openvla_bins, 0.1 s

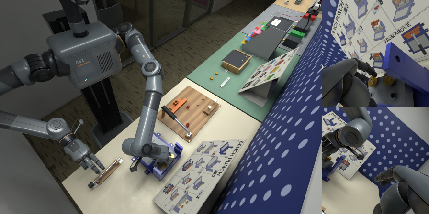R -295 250 715, 34 79 52, 66 19 -72, 96, tips 17 -13 122, 29 106 123, 6 107 125, -13 40 67. L 13 257 827, 16 37 91, -98 -1 18, 51, tips 17 -3 124, 28 -97 124, 6 -44 75, -13 -40 66. Base. Camera 874, 4 -59 -80

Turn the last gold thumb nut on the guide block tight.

128 128 128 128 128 128 255 128 128 128 128 128 128 128 128 128 128 128 128 125 126 130 128 128 128 127 128 128 128 127 129 129 128 128 128 128 128 128 128 128 128
